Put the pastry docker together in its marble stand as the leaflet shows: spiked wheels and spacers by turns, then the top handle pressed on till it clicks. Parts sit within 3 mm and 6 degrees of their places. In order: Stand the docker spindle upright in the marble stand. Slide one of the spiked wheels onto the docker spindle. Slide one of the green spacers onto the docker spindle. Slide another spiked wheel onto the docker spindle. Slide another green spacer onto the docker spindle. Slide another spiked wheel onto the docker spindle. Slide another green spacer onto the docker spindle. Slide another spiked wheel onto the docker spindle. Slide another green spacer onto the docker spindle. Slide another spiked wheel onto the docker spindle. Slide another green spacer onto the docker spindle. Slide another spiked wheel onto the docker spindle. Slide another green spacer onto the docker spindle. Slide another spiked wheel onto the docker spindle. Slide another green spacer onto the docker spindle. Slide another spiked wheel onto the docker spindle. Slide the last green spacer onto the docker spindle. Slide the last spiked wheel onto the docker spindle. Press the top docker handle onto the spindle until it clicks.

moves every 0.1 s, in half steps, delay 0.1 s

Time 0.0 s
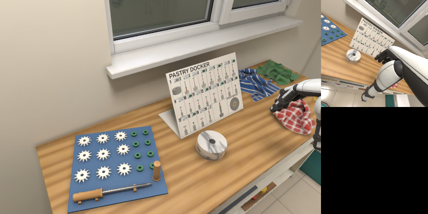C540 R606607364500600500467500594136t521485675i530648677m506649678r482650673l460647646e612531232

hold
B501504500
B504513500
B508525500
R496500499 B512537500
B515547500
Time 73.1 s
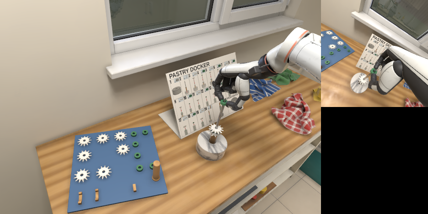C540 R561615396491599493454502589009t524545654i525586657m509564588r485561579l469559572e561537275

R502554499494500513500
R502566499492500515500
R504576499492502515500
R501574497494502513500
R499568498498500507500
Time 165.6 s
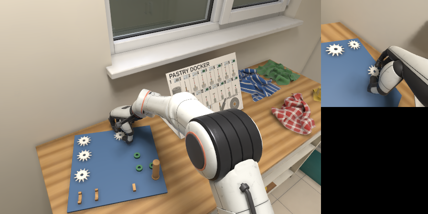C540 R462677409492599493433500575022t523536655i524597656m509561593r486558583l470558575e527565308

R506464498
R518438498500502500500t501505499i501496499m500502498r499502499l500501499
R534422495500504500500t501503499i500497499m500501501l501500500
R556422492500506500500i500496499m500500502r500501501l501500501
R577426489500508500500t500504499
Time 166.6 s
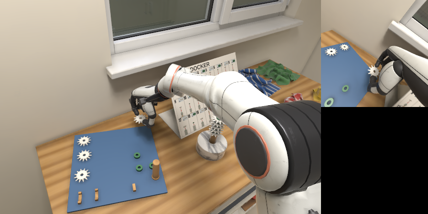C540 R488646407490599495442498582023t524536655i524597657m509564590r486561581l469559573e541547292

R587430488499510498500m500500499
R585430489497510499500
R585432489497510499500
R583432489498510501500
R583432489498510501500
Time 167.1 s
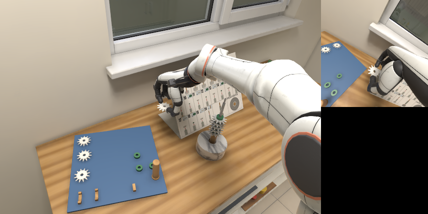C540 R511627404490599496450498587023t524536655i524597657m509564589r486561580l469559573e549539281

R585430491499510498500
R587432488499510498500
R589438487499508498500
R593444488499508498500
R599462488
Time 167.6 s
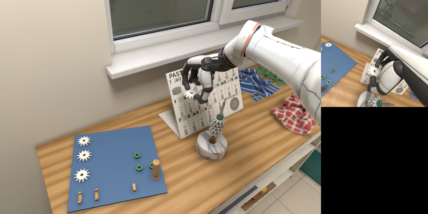C540 R535609402489599498459497591023t524536655i524597657m509564589r486561580l469559573e554536273

R607482485498502501500
R605496486
R596502489
R571504491499500498500
R548504492
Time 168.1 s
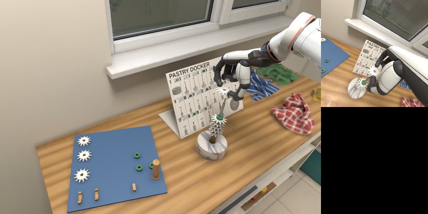C540 R562605399488599498461497592023t524536655i524597657m509564589r486561580l469559573e561536272

R523500494
Rt501505498i501495498
Rt500503499i500497499m500500502r500500501l501500501
Rm500499503r500499502l501499502
Rm500499504r500499503l501499503
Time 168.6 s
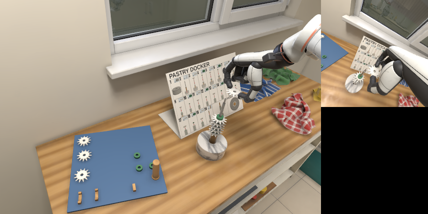C540 R568605399489599498461498592023t524536655i524597657m509564589r486561580l469559573e562537273

Rm500499503
hold
R497498497
hold
Rm500500501r500499501l501500501
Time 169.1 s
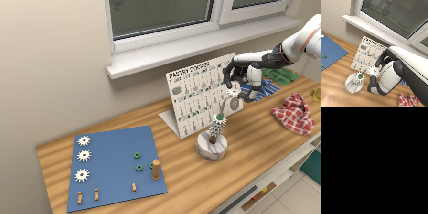C540 R568605399489599498461498592022t523536655i524597657m509562593r486560583l469558576e562537273

hold
hold
R487500492
R472502486
R467504484501500497500
R472506484
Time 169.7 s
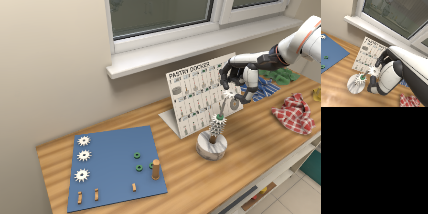C540 R564606397489599498461498592022t523536655i524597657m509562594r486559584l470558576e561536271

R482512489
R492520494
R499522498
R501522497
R501522497m500500501
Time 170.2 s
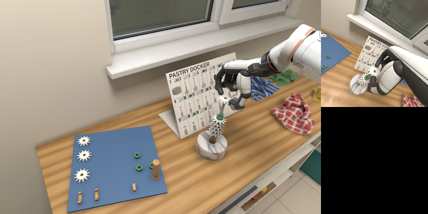C540 R561611395490599498461498592022t523536655i524597657m509562594r486559584l470558576e560535269

R501520497
R499510498
hold
hold
R501516497499500503500
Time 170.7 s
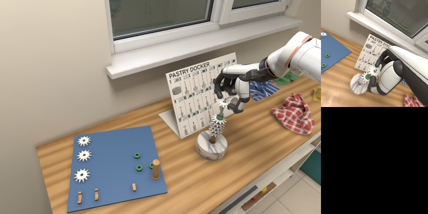C540 R561614395490599498461498592022t523536655i524597657m509562595r486559584l470558576e560535269

R501536497499500504500
R502552499498500507500
R501556497498502507500
R501546497
R499528498501500502500
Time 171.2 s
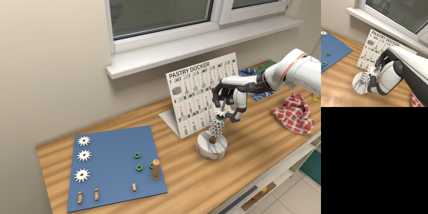C540 R561626395485599496462498592022t523536655i524597657m509562595r486559584l470558576e561536273

R499512498t500501501i500499501m500500502r500500502l501499502
Rt498497503i499503504m500499507r500499503l501498505
Rt499494505i498507505m500500509l500499505
Rt498493504i499507505m500500508r499500503l500500504
Rt497495503r499500503l500500503
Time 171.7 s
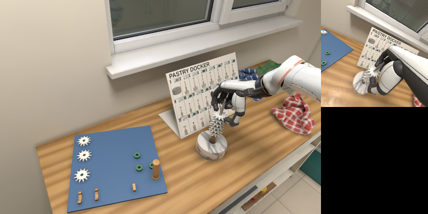C540 R561629395485599496462497592028t522532659i522602661m509562603r486558588l470556581e562537274

Rt498498502i500501501r500500503
Rr500500503l500499502
Rr500500503
Rt502499500
Rr500499502
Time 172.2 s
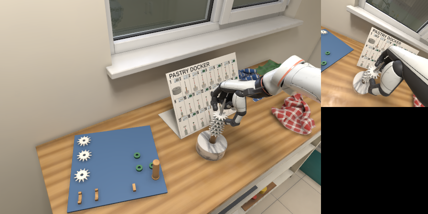C540 R561629395485599496462497592033t520529661i522605663m509562606r486558593l469555584e562537274

R502496499l501500500
R514488504
R528476509
R539472515500498500500
R541470516500496500500t501503495i501498495
R515464508500492500500t502509493i502492493
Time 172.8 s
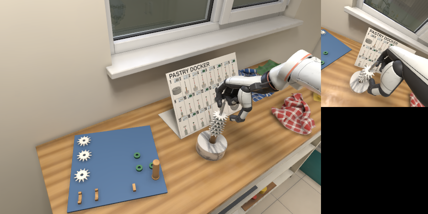C540 R566625398485599496461497592034t522528661i522605663m509562606r486557594l470555584e563538276

R478454499500488500500t500501500i500499500
R444444489499482498500t500502500i500498501m500500498r500500498l500500498
R425440483501476497500t500500498i500498498m500499500r500500501l501500500
R413452478501472497500i501498496m500499500r500500501l500500501
R406476477499472498500t501502497i500499497m500500501r500500501
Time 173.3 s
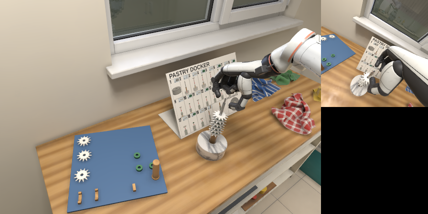C540 R559612397486599495448497586026t523533657i523599659m509562605r486557593l470555583e562537276

R404510479500472500500t501502500i501497500
R411544479500472500500t500503500i500498500
R417568479500474500500t500504499i500497499m500500498r500500498l501500498
R424574481500476500500t500501500i500499500m500501500r500500499l501500500
R427576482500478500500t500502499i500497499m500500499r500500499l501500499
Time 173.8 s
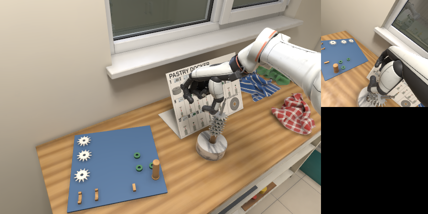C540 R534618391491599492428499569021t523537654i524596656m509562605r486557594l470555585e556537276

R427578482501478502500t500500501i500499501m500500501r500500501l500500501
R429578482501478502500t500501500i500499500
R429574482502478499500
R426576480502478499500
R429576482502478499500
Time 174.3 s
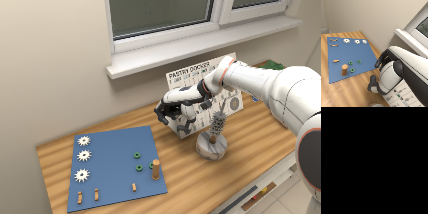C540 R514639386494599490414500551018t524538654i524595656m509562605r486557594l470555585e552540283

R428578480500478500500
R429574482501480502500
R431570483503484501500
R438566485503488501500
R452552489
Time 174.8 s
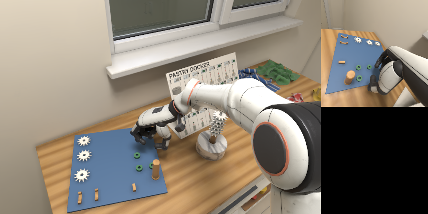C540 R494660381497599489406501533018t524539654i524594656m509562605r486557594l470555585e544547293

R470532493
R485512494501500502500
hold
hold
R502498499
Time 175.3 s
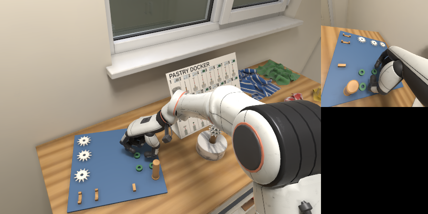C540 R486669379497599490405501530018t524539654i524594656m509562605r486557594l470555585e541550296

hold
hold
R502498499
R504498501
hold
hold
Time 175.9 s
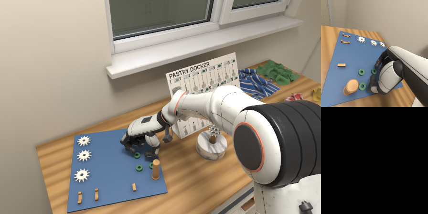C540 R486669380497599490405500530018t524539654i524594656m509562605r486557594l470555585e541550296

R499498498
hold
R497504503
R488516515501500502500
R483524518
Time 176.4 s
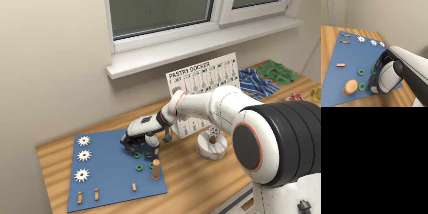C540 R486670381497599490405500530018t524539654i524594656m509562605r486557594l470555585e541550297

R484528516503500501500
R491524509
R497522503
R500514500
R499506498501500502500
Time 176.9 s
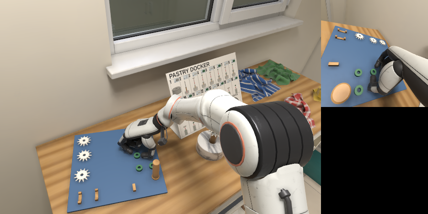C540 R482677384496599490405499530018t524539654i524594656m509562605r486557594l470555585e538555302

hold
Ri500501500
Rt501504500i501495500
hold
hold
Rt500502500i500495500
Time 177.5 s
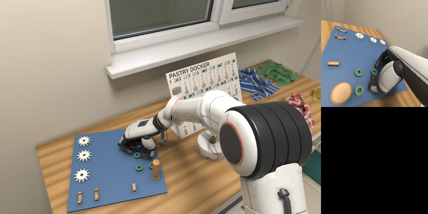C540 R482677384495599491405498530014t524541654i525591656m509562605r486557594l470555585e538555303

Rt500502500i500495500
Ri500495500
Rt500498500i500499500
Rt500501499i500498499m500500499r500500499l501500499
R502500499t501503499i501497498m500500495r500500496l501500496
hold
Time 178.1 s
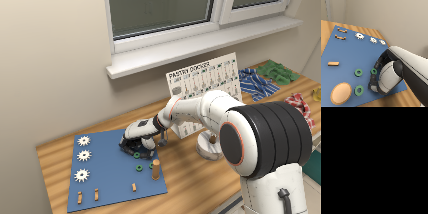C540 R482677384495599491405498530010t524542654i525586657m509562605r486557594l470555585e538555303

Rt500505499i501495498m500500495r500500496l501501496
Rt500504499i500496499m500500496r500500496l501501496
Rm500500496r500500496
Rm500500496r500501496l500501497
Rm500500496r500501496l500501497
